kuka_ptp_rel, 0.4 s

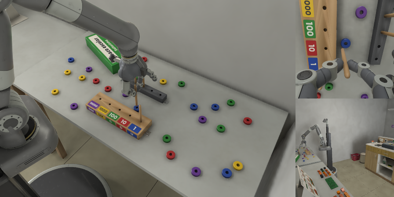R joints 2 12 -12 119 -7 52 -46, 513 -90 147, 8 2 -100, 96 25 9, 4, tips 0 -14 176, 30 100 175, 0 14 177, -30 100 175. Torso joints 695. Base. Camera 94 -692 880, 43 53 -73, 77 -64 -2

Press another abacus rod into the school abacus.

PTP_REL {A1 1.98, A2 -5.21, A3 -1.22, A4 7.19, A5 0.13, A6 -2.23, A7 -2.62}
GRIP(0.0)
